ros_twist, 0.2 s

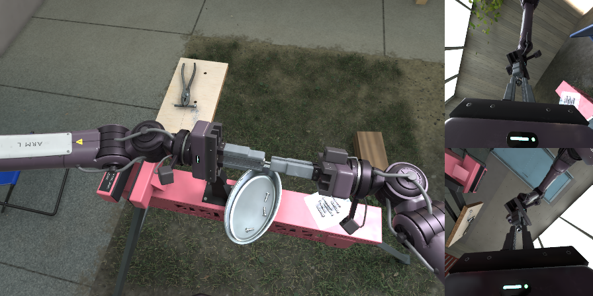R 450 -142 370, 0 100 0, -68 0 73, 12. L 450 -106 369, -1 -100 0, -36 0 -93, 12. Camera 191 -131 878, 47 16 -87, 22 -97 -6

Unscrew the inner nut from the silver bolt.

right_twist: {linear: {x: 0.002, y: 0.000, z: -0.004}, angular: {x: -0.01, y: -2.17, z: -0.01}}
right_gripper: {position: 0.000}
left_twist: {linear: {x: -0.001, y: -0.014, z: 0.000}, angular: {x: 0.00, y: 2.14, z: -0.01}}
left_gripper: {position: 0.000}
